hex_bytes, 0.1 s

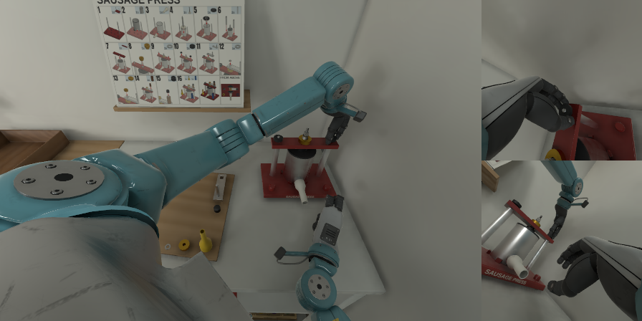R 239 469 312, 34 54 77, 37 -83 42, 40, tips 15 19 124, 21 74 125, 4 74 125. L 289 359 502, -1 100 0, -72 0 -70, 24, tips 16 -27 125, 24 -67 126, 7 -66 126. Base. Head 47 42. Camera 553, 0 67 74, 100 0 0

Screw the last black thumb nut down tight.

80080080080080080094A8008008008008008008008008008008008007F77FFA63EB18037D57F87FB8177FC7F98147FA800800800800800
